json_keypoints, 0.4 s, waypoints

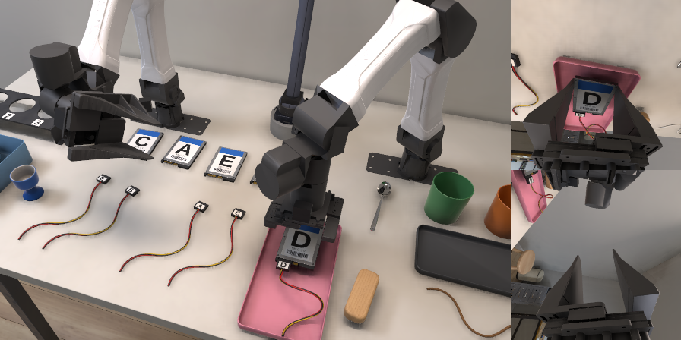R 385 -145 231, 35 93 4, -45 14 88, 55. L 311 108 33, 14 1 -99, 0 100 1, 69. Camera 829 167 659, -69 -21 -69, -30 95 1
{"right": {"points": [342.6, -257.6, 226.7, 401.9, -150.5, 198.2, 368.2, -140.4, 264.2]}, "left": {"points": [294.2, 107.3, 151.7, 311.2, 152.8, 33.3, 311.6, 63.8, 32.6]}}

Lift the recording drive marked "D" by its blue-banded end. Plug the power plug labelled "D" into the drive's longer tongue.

{"right": {"points": [342.4, -257.5, 226.6, 401.8, -150.4, 198.0, 368.0, -140.3, 264.1]}, "left": {"points": [304.4, 107.9, 139.0, 321.5, 147.9, 20.3, 323.4, 68.7, 20.4]}}
